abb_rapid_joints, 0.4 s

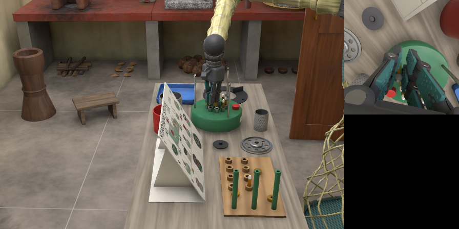R joints 95 42 72 108 89 75 -142, 708 -137 171, 1 0 -100, 46 -89 0, 11. Torso joints 735. Camera 1159 1412 943, -16 -87 -47, -98 19 -2
MoveAbsJ [95.1,41.8,71.9,107.7,88.7,74.7,-141.6], vmax, fine, tool0;
g_MoveTo 10.7;
Set_torso [734.9];

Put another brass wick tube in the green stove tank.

MoveAbsJ [94.9,47.4,69.4,111.0,86.7,73.0,-150.8], vmax, fine, tool0;
g_MoveTo 0.0;
